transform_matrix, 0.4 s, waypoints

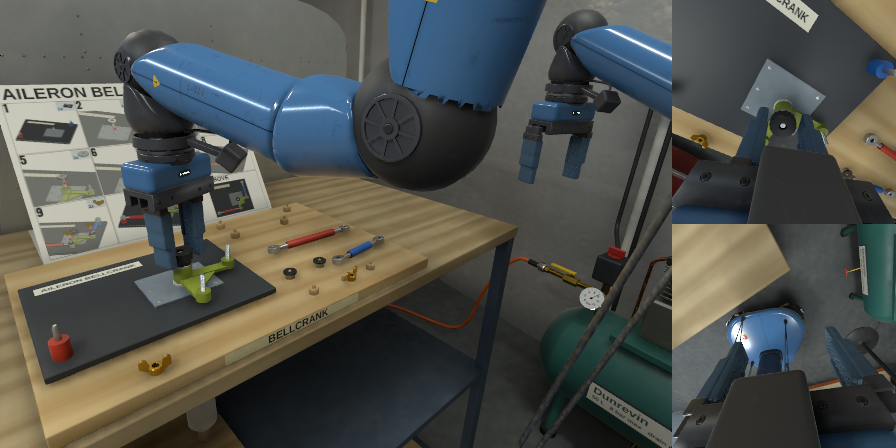R 417 -195 132, 0 0 -100, 0 -100 0, 94. L 407 433 77, 0 0 -100, 67 -74 0, 37. Camera -108 415 308, 87 -33 -37, -35 -94 2
right matrix: 1.000 -0.001 0.000 0.417 -0.001 -1.000 0.000 -0.195 0.000 0.000 -1.000 0.132; gripper: 0.094
left matrix: 0.739 0.674 0.004 0.407 0.674 -0.739 0.001 0.433 0.003 0.002 -1.000 0.077; gripper: 0.037

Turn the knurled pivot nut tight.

left matrix: -0.120 0.993 0.000 0.406 0.993 0.120 0.004 0.433 0.004 0.000 -1.000 0.077
